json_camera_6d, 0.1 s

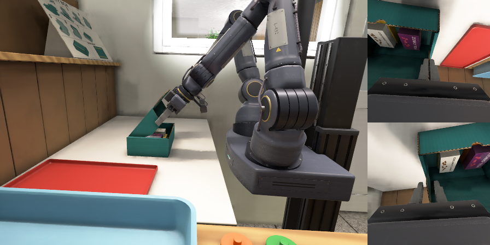R -77 -56 967, -69 69 22, -8 22 -97, 25. L -89 -4 762, -69 70 21, -3 27 -96, 2. Base. Camera 323, 3 -97 -25
{"right": {"position": [-0.077, -0.056, 0.967], "rotation": [0.715, 0.692, 0.095, -0.083, 0.220, -0.972], "gripper": 0.025}, "left": {"position": [-0.089, -0.004, 0.762], "rotation": [0.728, 0.666, 0.165, -0.025, 0.266, -0.964], "gripper": 0.002}, "base": [0.000, 0.000, 0.000]}

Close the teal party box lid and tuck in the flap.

{"right": {"position": [-0.064, -0.069, 0.963], "rotation": [0.715, 0.692, 0.095, -0.084, 0.220, -0.972], "gripper": 0.025}, "left": {"position": [-0.090, -0.005, 0.762], "rotation": [0.726, 0.668, 0.167, -0.024, 0.266, -0.964], "gripper": 0.000}, "base": [0.000, 0.000, 0.000]}
